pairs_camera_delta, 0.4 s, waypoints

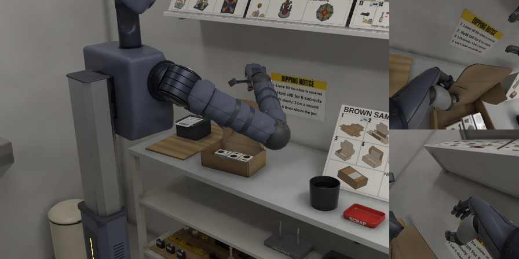R 217 -190 2057, -1 37 93, -3 -93 37, 44, tips 15 18 125, 21 76 126, 4 76 125, -12 76 122, -28 79 109. L 142 -29 2120, 65 65 -40, -62 14 -77, 2, tips 16 -37 123, 23 -53 124, 4 -54 123, -12 -55 120, -27 -53 109. Base. Camera 878, -4 -93 -36

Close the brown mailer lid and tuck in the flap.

R: position x=-5 y=+17 z=+10 rotation rx=+0.6 ry=-0.4 rz=-1.6 grip=+1 thumb thumb_x=+0 thumb_y=-1 thumb_z=+0 index index_x=+0 index_y=+0 index_z=+0 middle middle_x=+0 middle_y=+0 middle_z=+0 ring ring_x=+0 ring_y=-1 ring_z=+0 little little_x=+0 little_y=+0 little_z=+0 | L: position x=+0 y=+0 z=-1 grip=-2 thumb thumb_x=+0 thumb_y=-25 thumb_z=-11 index index_x=-4 index_y=+18 index_z=-8 middle middle_x=+0 middle_y=+8 middle_z=-4 ring ring_x=+1 ring_y=+1 ring_z=+0 little little_x=+0 little_y=+0 little_z=-1 | base forward=+0 left=+0 turn_left=+0.0
